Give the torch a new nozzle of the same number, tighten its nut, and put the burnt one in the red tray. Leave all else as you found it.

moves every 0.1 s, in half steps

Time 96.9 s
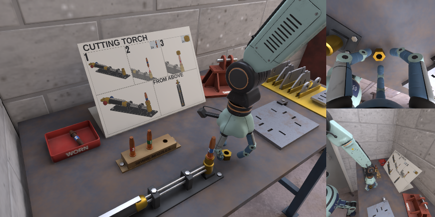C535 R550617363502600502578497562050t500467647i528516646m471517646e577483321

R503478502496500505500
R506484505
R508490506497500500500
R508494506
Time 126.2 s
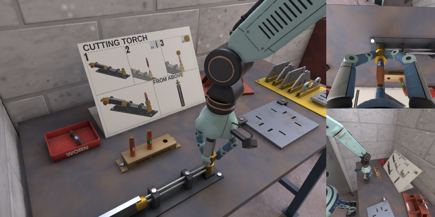C535 R532605346500600500400500504023t500480646i517510646m484509646e577478309

R501500498500616500500
R501500498500618500500
R500498500500616500500
R498498499502614501500
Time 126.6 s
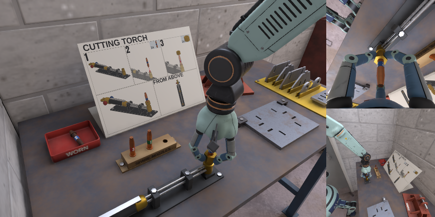C535 R532605346501600500440500580023t500481646i517510646m484509646e577478309

R498500499502618501500
R500500500499616502500
R500498500499616502500
R498498499500616500500
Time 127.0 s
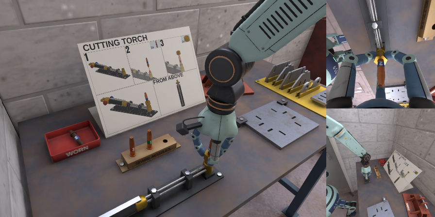C535 R533605346500600500524500597023t500481646i517510646m484510646e578478309

R498500499500616500500
R500500500500616500500
R500498500500616500500
R500498500500618500500
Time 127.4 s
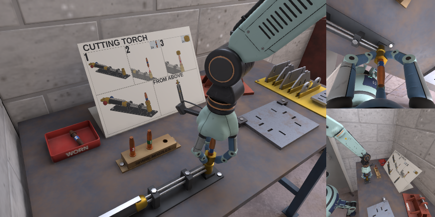C535 R532605346500600500590500543023t500481646i517510646m484510646e577478309

R500500500500618500500
R500500500500618500500
R500498500500608500500
R500498500500566500500
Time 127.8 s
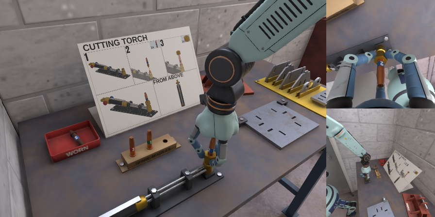C535 R532605346500600500593500464023t500481646i517510646m484510646e577478309

R500500500500524500500
hold
R500498500
hold
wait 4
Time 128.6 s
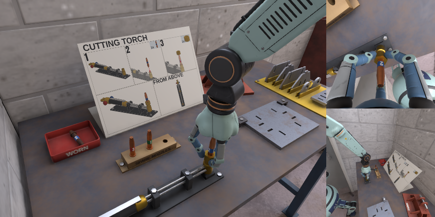C535 R532605346500600500592500460022t500481646i517510646m484510646e577478309

R500498500500496500500t500505498i494497497m506496497
R500498500500488500500t500499500i499500500m501500500
R500498500500466500500t500498500i502501500m498501500
R500498500500438500500t500496500i504502500m497502500
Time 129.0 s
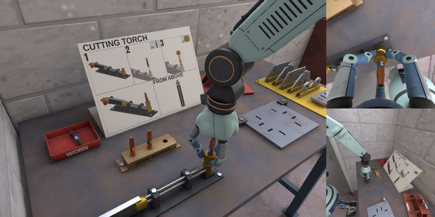C535 R532605346500600500596500472025t500479646i518511646m482510646e578478309

R500498500502412501500t500496500m497502500
R500500500500394500500t500497500
R500500500500384500500t500498500i502501500m497502500
R500500500500384500500
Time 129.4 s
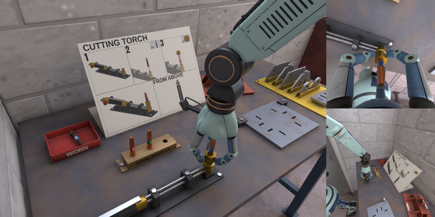C535 R532605346500600500593500536032t500476646i521512646m480512646e578477309

R500500500500386500500t500499500
R500500500500386500500i501500501
R502500501500384500500t500499501
R500500500500384500500
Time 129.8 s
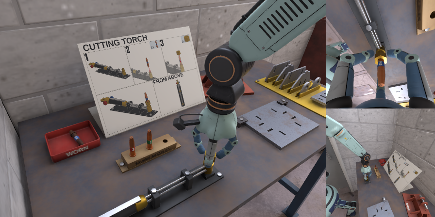C535 R532605346500600500522500598036t500474646i523513647m478513646e578477309

R500500500500382500500m499500500
R500500500500386500500
R500500500500384500500
R500500500500384500500
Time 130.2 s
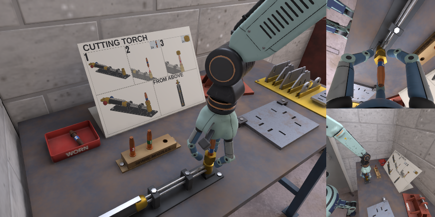C535 R532605346500600500438500578036t500474647i523513647m477513646e578477309

R500500500500382500500
R500500500500382500500
R500500500501386498500
R499500502501386498500
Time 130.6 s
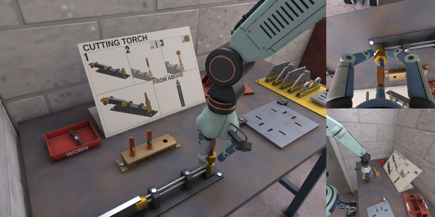C535 R532605346500600500400500502036t500474647i523513647m477513646e578477309

R500500500500384500500
R500500500500384500500
R500500500500384500500
R500500500500382500500
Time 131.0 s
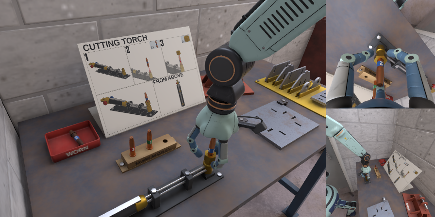C535 R532605346500600500436500424036t500474647i523513647m477513646e578477309

R500500500500384500500
R500500500500386500500
R500500500501386498500
R500500500501394498500
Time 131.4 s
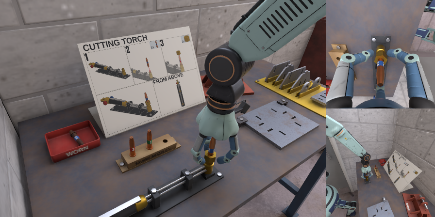C535 R532605346500600500519500402036t500474647i523513647m477513646e578478309

R500500500500434500500
hold
R500500500500496500500
hold
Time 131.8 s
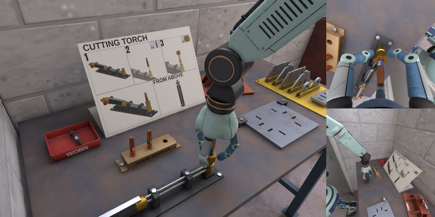C535 R532605346500600500546500411036t500474647i523513647m477513646e578478309

hold
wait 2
R500500500500502500500t500506500i495497500m508496501
hold
R500500500500502500500t500506500i495497500m504498500
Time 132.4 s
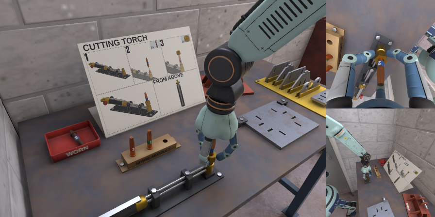C535 R532605346500600500546500411031t500477647i521512647m480511647e577478309

R500500500500504500500t500505500i495497500m504498500
Rt500506498i493496497m508495496
R500500500500506500500t500510495i487493493m515492492
R500500500500530500500t500512494i484491491m517490491
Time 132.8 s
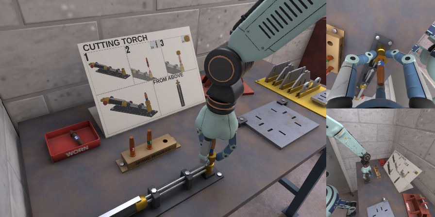C535 R532605346500600500543500410023t500481647i518510647m483509647e577478309

R500500500500556500500t500510494i486493492m514492492
R502500501500584500500t500511494i484492491m515490491
R502500501500604500500t500513494i482492490m517489490
R500498500500612500500t500515493i480490489m519488488
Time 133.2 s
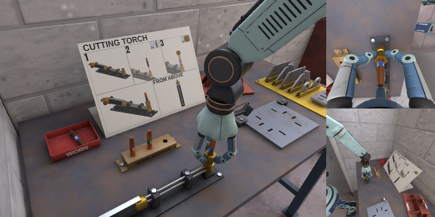C535 R532605346500600500485500401022t500481646i517509646m484509646e577478309

R501498498500614500500t500517492i478489487m522486486
R501498498500612500500t500518491i477489486m523486485
R501498498500614500500
R500498500500616500500i477489486
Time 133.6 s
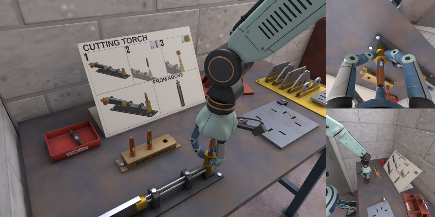C535 R532605346500600500415500447021t500481646i517509646m484509646e577478309

R500498500500616500500
R501498498500614500500
R501498498500614500500
R498498499500614500500
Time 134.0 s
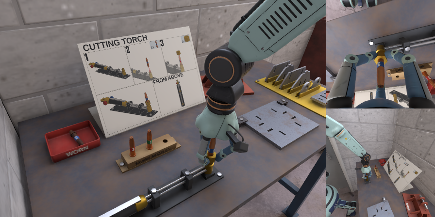C535 R533605346500600500405500530021t500482646i517509646m485509646e577478309

R498498499500614500500
R498498499500614500500
R498498499502612501500
R500498500502614501500
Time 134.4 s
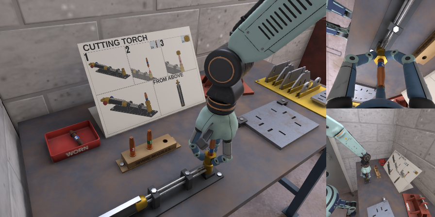C535 R533605346501600500451500587021t500481646i517509646m484509646e577478309

R500498500500616500500
R497498500499612502500i476490486m522485485
R497498500502612501500
R500498500500614500500
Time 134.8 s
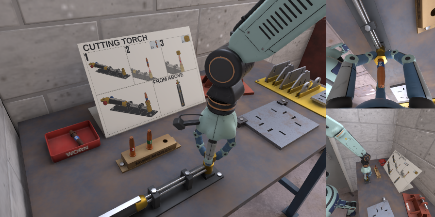C535 R532605346500600500545500589021t500481646i517509646m484509646e577478309

R500498500500614500500
R499498502500614500500
R499498502502612501500
R500498500502594501500
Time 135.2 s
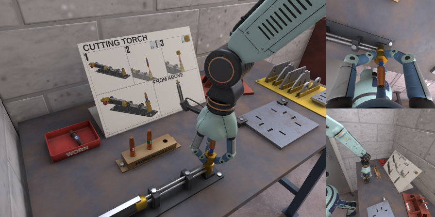C535 R532605346500600500597500525021t500482646i518506646m486512646e577478309

R500498500500574500500t500517491i474494486m519481485
R500498503500556500500i472497485m516478486
R500498503500544500500
R500498503500526500500i471499486m514475486
